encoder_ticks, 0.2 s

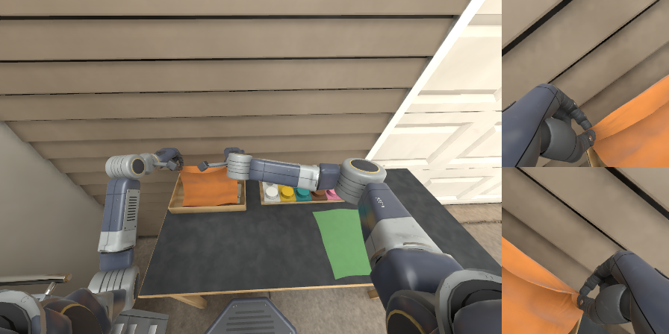R joints 9 75 -91 81 25 -66 80, 599 67 177, 27 12 -96, 96 10 28, 0, tips 15 48 122, 15 61 125, 7 45 63, -10 43 56, -22 42 51. L joints 41 35 -34 95 32 -70 -4, 598 265 184, 26 -12 -96, -96 10 -27, 0, tips 16 -43 122, 16 -58 124, 7 -45 63, -10 -43 56, -22 -42 51. Torso joints 609. Base. Camera 115 -2 672, 70 -3 -72, -4 -100 0
2153,2905,1016,2974,2330,1301,2964,0,15,48,122,15,61,125,7,45,63,-10,43,56,-22,42,51,2517,2447,1665,3123,2411,1247,2004,0,16,-43,122,16,-58,124,7,-45,63,-10,-43,56,-22,-42,51,609,0,0,2048

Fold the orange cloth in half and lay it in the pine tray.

2150,2904,1018,2957,2329,1313,2958,0,16,58,118,18,48,120,7,45,63,-11,43,56,-21,41,51,2509,2456,1666,3106,2412,1258,2004,0,16,-53,118,17,-47,120,6,-44,63,-10,-43,56,-22,-42,51,609,0,0,2048
